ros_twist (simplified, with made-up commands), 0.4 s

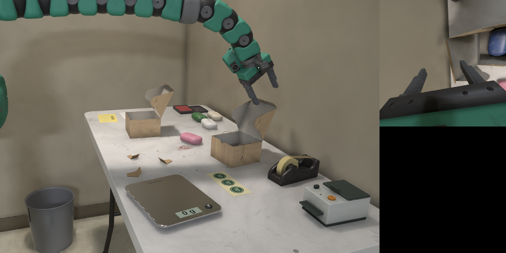R 908 -1 216, 55 8 -83, -82 -13 -55, 82. Camera 238 -988 458, 36 88 -30, 93 -37 4

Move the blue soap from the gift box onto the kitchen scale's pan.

twist: {linear: {x: -0.159, y: -0.024, z: 0.004}, angular: {x: -0.09, y: 0.55, z: -0.01}}
gripper: {position: 0.073}
